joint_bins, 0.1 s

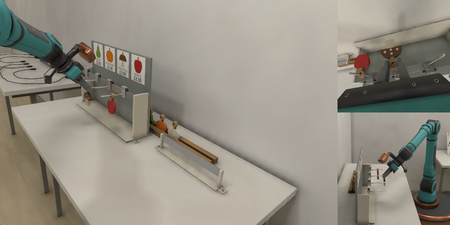R joints -39 2 104 -40 57 76, 669 332 948, 60 -21 -77, 33 94 0, 22. Camera -36 -448 1271, 81 45 -38, 50 -86 7

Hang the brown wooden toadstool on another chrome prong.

130 130 127 127 126 127 0
